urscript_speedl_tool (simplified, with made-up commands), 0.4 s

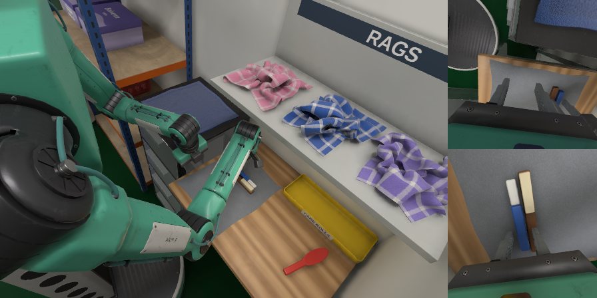R 130 750 543, 0 100 0, -77 0 -64, 38. L -43 694 511, 13 98 11, 75 -17 64, 52. Base. Camera 1575, 7 76 65, 100 -9 0

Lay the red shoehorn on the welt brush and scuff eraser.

right: speedl(in_tool([0.058, 0.015, -0.081, 0.00, 0.00, 0.24]), a=5)
right: rq_move(167)
left: speedl(in_tool([0.000, 0.000, 0.000, 0.00, 0.00, 0.00]), a=5)
left: rq_move(135)
set_base([0.000, 0.000, 0.000])
